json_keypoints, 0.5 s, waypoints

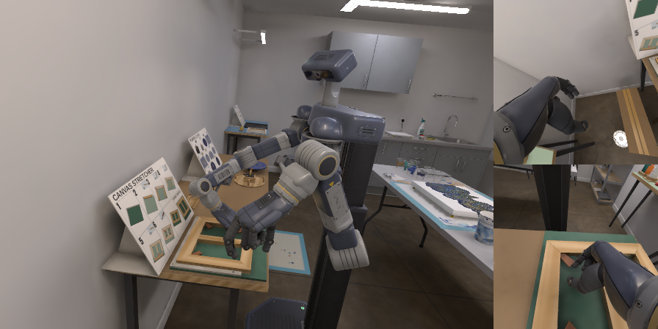R 351 81 36, -9 -43 -90, -92 38 -8, 10, tips 15 29 124, 15 65 125, 6 44 74, -10 40 66, -21 39 59. L 270 554 281, 1 0 -100, -92 -39 -1, 58, tips 15 -10 125, 23 -83 125, 7 -83 125, -10 -40 66, -22 -39 59. Base. Camera 274 1039 626, 4 -95 -31, -99 -7 9
{"right": {"points": [362.3, 132.7, 144.0, 365.0, 75.7, 37.4, 337.4, 86.9, 34.9], "thumb": [15.2, 29.3, 124.1], "index": [15.2, 64.7, 125.3], "middle": [6.2, 43.7, 74.5], "ring": [-9.9, 40.4, 65.9], "little": [-21.4, 38.8, 59.4]}, "left": {"points": [269.4, 553.9, 401.0, 234.4, 538.4, 280.7, 306.3, 568.7, 281.2], "thumb": [15.3, -10.1, 124.6], "index": [23.2, -82.9, 125.5], "middle": [6.6, -83.2, 125.4], "ring": [-9.9, -40.1, 66.1], "little": [-21.5, -38.8, 59.5]}, "base": [0.0, 0.0, 0.000]}

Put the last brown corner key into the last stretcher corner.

{"right": {"points": [369.7, 139.7, 170.6, 371.4, 82.9, 63.9, 344.4, 94.1, 61.5], "thumb": [15.3, 29.1, 124.2], "index": [14.7, 64.5, 125.5], "middle": [6.1, 43.5, 73.7], "ring": [-9.9, 40.2, 65.3], "little": [-20.7, 38.7, 58.9]}, "left": {"points": [269.1, 553.7, 401.6, 233.9, 538.1, 281.3, 306.2, 568.6, 281.8], "thumb": [15.2, -10.3, 124.6], "index": [23.2, -83.1, 125.5], "middle": [6.6, -83.4, 125.4], "ring": [-9.9, -40.1, 66.2], "little": [-21.3, -38.8, 59.5]}, "base": [0.7, -0.4, 0.001]}
